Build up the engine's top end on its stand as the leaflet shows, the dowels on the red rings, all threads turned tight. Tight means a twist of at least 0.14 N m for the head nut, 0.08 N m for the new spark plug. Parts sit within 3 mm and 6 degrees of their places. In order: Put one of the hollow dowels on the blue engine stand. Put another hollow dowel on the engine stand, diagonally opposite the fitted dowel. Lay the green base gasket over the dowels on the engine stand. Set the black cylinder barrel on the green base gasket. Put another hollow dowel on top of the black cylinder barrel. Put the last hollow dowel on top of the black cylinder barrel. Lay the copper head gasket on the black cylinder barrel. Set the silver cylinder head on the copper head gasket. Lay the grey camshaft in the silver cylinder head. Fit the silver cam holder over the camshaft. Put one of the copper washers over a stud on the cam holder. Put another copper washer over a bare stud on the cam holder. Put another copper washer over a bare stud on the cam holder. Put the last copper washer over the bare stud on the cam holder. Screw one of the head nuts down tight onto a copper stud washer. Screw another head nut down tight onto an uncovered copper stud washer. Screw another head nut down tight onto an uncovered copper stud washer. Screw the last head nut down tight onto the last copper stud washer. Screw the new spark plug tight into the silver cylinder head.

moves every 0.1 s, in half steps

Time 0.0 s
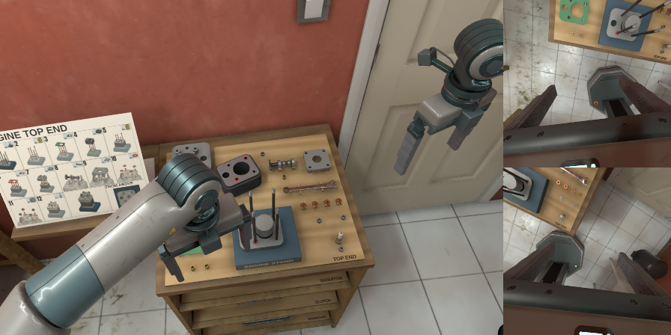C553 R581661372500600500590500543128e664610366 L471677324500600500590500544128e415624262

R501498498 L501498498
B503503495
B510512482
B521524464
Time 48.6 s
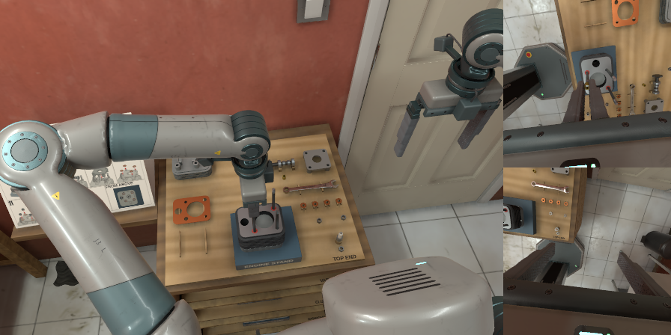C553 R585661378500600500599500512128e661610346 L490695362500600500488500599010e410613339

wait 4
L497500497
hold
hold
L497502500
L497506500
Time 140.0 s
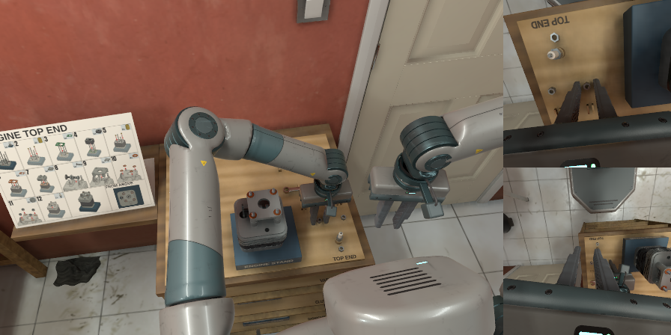C553 R562686348500600500400500509027e643595350 L536751384500600500401500488026e463642373

L500500497500500500474
hold
hold
hold
L497494497
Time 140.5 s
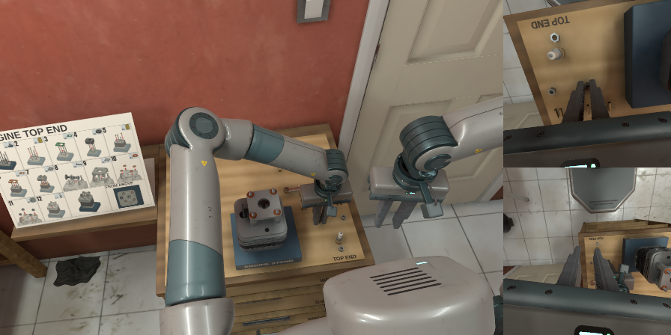C553 R562686348500600500400500509027e643595350 L536751384500600500401500488012e463642373

L495476496500498500500
L491450492500494500500
L479418485500482500500e470440483
L464392478500470500500e455418473
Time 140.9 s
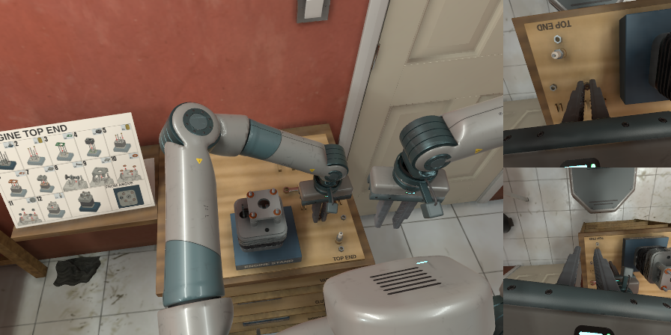C553 R562686348500600500400500509027e643595350 L535746383500600500401500485012e461638372

L452376470500458500500e441406464
L447370466500452500500e437404457
L444368464498450499500e435404450
L443370463497450500500
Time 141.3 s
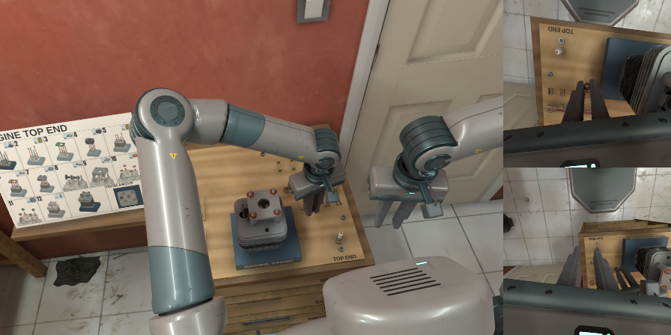C553 R561686348500600500400500509027e643596350 L527724378500600500409500459012e452623366

L443372463497450500500
L444374464499450502500
L444382464499450502500
L444390464500450500500
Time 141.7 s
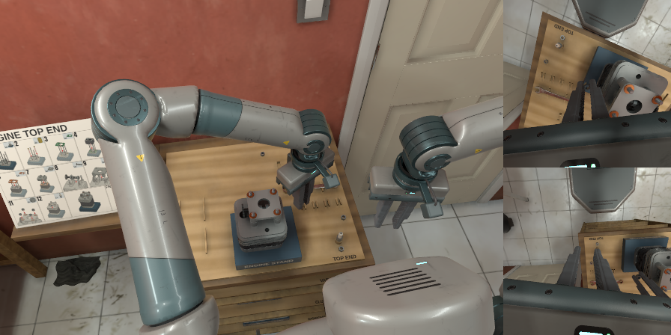C553 R561686348500600500400500509027e643596350 L518705373500600500423500437012e442609356

L443408463500450500500
L444424464500450500500
L446448462499448502500
L446470465499450502500
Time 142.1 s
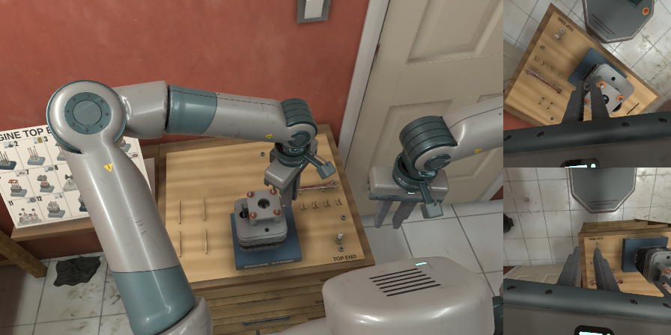C553 R561686348500600500400500509027e643596350 L511695368500600500440501420012e433600346

L452494467499456502500
L459510474500464500500
L474514481500476500500
hold
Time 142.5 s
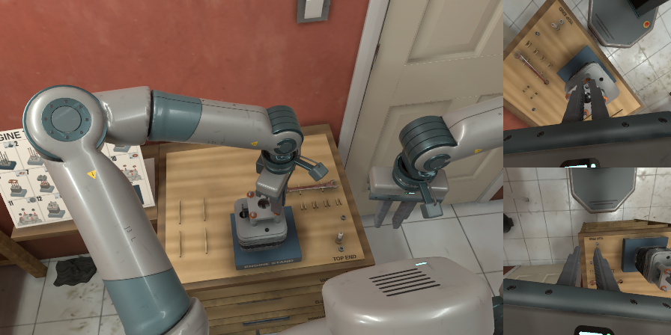C553 R561686348500600500400500509027e643596350 L504695364500600500459500409012e428597341

hold
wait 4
L500500497
L501504498
L501508498
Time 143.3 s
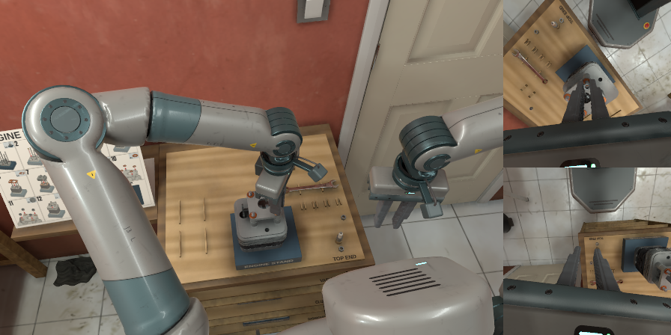C553 R561686348500600500400500509027e643596350 L504695364500600500460500408012e428597341

L501512498
L498514499e506504505
L498514499
L498510499
